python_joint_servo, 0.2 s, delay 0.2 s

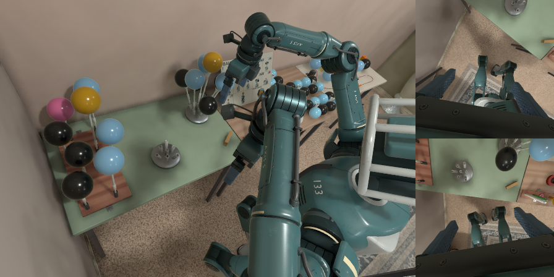R joints 134 11 -112 67 -46 97 -130, 477 -54 418, 0 0 -100, 0 -100 0, 110. L joints 153 42 -110 109 140 -100 63, 309 169 438, 0 0 -100, 0 -100 0, 110. Torso joints 254. Base. Camera 287 527 908, 21 -59 -78, -78 -59 23
right.servo_j([2.338, 0.199, -1.956, 1.174, -0.811, 1.700, -2.264])
right.gripper.move(0.110)
left.servo_j([2.678, 0.736, -1.921, 1.901, 2.452, -1.745, 1.097])
left.gripper.move(0.110)
torso.move(0.254)
base.move(0.000, 0.000, 0.000)

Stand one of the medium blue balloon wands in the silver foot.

base.move(0.028, 0.029, -0.219)
